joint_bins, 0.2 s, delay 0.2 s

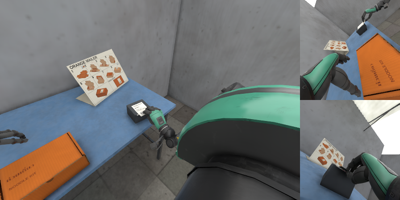R joints 39 72 -100 90 -72 -82 158, 447 -446 79, 90 -17 -41, 40 -8 91, 0, tips 16 44 122, 21 55 124, 4 56 123, -12 55 121, -27 55 109. L joints 59 34 -56 69 100 -55 -69, 603 103 153, 25 -20 -95, -17 95 -25, 96, tips 15 12 123, 21 -106 124, 4 -106 125, -13 -107 121, -28 -105 102. Torso joints 328. Base. Head -47 36. Camera 81 -64 597, 52 -59 -62, -73 -68 4

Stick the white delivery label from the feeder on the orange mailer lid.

127 138 128 143 126 126 124 0 128 128 128 128 128 128 128 127 128 128 128 128 128 128 128 128 127 128 126 128 128 127 255 128 128 128 128 128 128 128 128 128 128 128 128 128 128 128 128 128 128 128 128 128
